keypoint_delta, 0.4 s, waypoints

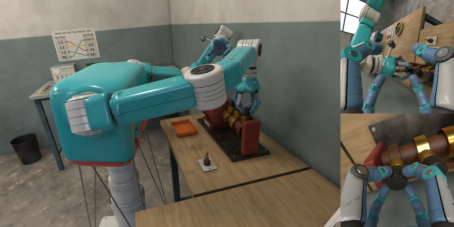R 256 323 721, 1 100 0, 76 -1 65, 27, tips 0 -19 121, 19 0 122, 0 22 122, -22 0 122. L 186 154 912, -33 33 -88, -83 34 44, 60, tips 0 37 123, 37 0 123, 0 -37 123, -37 0 123. Base. Camera 505, -3 40 91, 100 8 0

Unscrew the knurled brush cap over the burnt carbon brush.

R501494500482501533514501466t500500500i500500500m500500500r501500499 L501501500496502503504498499t500500500i500500500m500500500r500500500 B500500500
